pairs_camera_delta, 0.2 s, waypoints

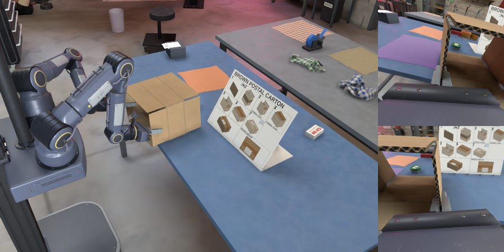R -139 19 1615, 81 -6 59, 56 41 -72, 3. L -288 -113 1787, 80 -6 60, 56 41 -72, 3. Base. Camera 1083, 1 -79 -61

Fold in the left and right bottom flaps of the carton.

R: position x=+0 y=-12 z=-9 rotation rx=-0.6 ry=-0.3 rz=+0.4 grip=-3 | L: position x=+0 y=-13 z=-10 rotation rx=-0.2 ry=+0.4 rz=+0.1 grip=+1 | base forward=+0 left=+0 turn_left=+0.0
